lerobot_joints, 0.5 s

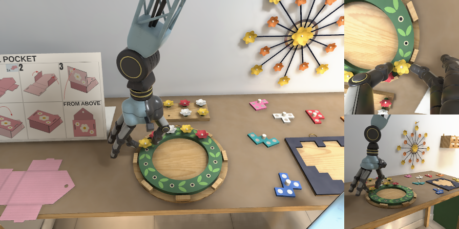R joints -10 43 13 113 -18 25 -35, 628 217 65, 1 3 -100, 34 94 3, 39, tips 0 -32 176, 30 99 175, 0 30 178, -30 104 173. Torso joints 500. Camera 162 425 593, 64 -43 -64, -56 -83 -1
{"j1.pos": -9.6, "j2.pos": 43.0, "j3.pos": 13.3, "j4.pos": 112.7, "j5.pos": -18.0, "j6.pos": 25.0, "j7.pos": -34.6, "grip.pos": 26, "thumb_x.pos": 0.0, "thumb_y.pos": -32.0, "thumb_z.pos": 175.9, "index_x.pos": 30.3, "index_y.pos": 99.1, "index_z.pos": 174.6, "middle_x.pos": 0.0, "middle_y.pos": 30.3, "middle_z.pos": 177.8, "ring_x.pos": -30.3, "ring_y.pos": 103.6, "ring_z.pos": 172.8, "t1.pos": 499.7}

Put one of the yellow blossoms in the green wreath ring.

{"j1.pos": -9.6, "j2.pos": 43.7, "j3.pos": 12.9, "j4.pos": 112.6, "j5.pos": -18.1, "j6.pos": 24.3, "j7.pos": -34.4, "grip.pos": 16, "thumb_x.pos": 0.0, "thumb_y.pos": -26.7, "thumb_z.pos": 174.8, "index_x.pos": 30.3, "index_y.pos": 98.7, "index_z.pos": 174.8, "middle_x.pos": 0.0, "middle_y.pos": 22.2, "middle_z.pos": 175.8, "ring_x.pos": -30.3, "ring_y.pos": 103.5, "ring_z.pos": 172.8, "t1.pos": 499.7}
